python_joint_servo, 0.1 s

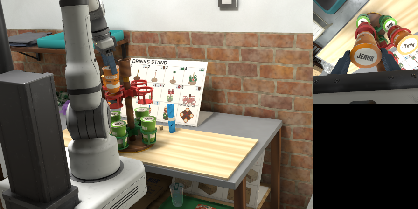R joints -34 -1 119 -11 58 73, 407 195 353, 16 -7 -98, 55 84 3, 64. Torso joints 538. Camera -749 -794 714, 78 54 -32, 54 -84 -8
arm.servo_j([-0.597, -0.020, 2.069, -0.183, 1.005, 1.270])
arm.gripper.move(0.064)
torso.move(0.538)

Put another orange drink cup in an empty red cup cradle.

arm.servo_j([-0.597, -0.019, 2.071, -0.185, 1.002, 1.272])
arm.gripper.move(0.061)
